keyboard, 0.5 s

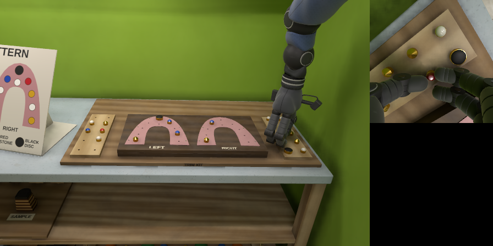R 306 456 766, 0 100 1, -62 1 -79, 7, tips 0 -17 159, 15 13 161, -15 13 160. Base. Camera 484, 2 47 88, 100 -4 0

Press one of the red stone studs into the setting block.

> x5 thumb 0 1 -1 index 0 0 -1 middle 0 -1 -1
